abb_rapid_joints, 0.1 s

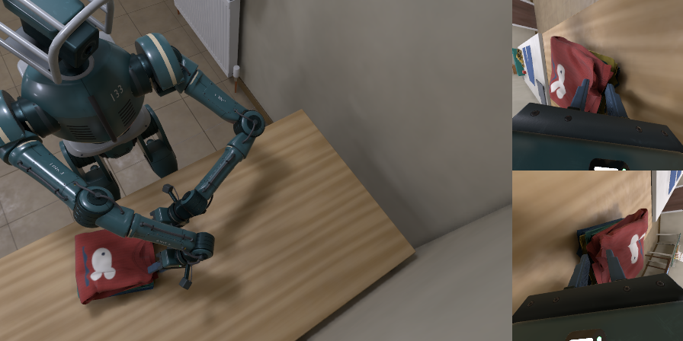R joints 81 -17 -123 32 93 -109 -115, 495 -73 894, -22 -69 -69, -20 -66 72, 31. L joints 61 33 -83 101 99 -52 38, 374 -34 895, -21 -69 -69, 19 66 -72, 31. Torso joints 429. Base. Camera 771 1 2010, -32 30 -90, 54 84 8
T_ROB_R: MoveAbsJ [81.0,-17.2,-123.0,31.7,92.8,-109.4,-115.3], vmax, fine, tool0;
T_ROB_R: g_MoveTo 31.0;
T_ROB_L: MoveAbsJ [60.6,32.8,-83.5,101.0,99.2,-51.6,38.1], vmax, fine, tool0;
T_ROB_L: g_MoveTo 30.7;
Set_torso [428.8];
Set_base [0.0,0.0,0.0];

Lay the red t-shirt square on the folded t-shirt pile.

T_ROB_R: MoveAbsJ [82.3,-16.6,-121.4,33.3,93.4,-108.1,-114.3], vmax, fine, tool0;
T_ROB_L: MoveAbsJ [62.6,33.6,-84.0,102.3,97.8,-53.5,40.7], vmax, fine, tool0;
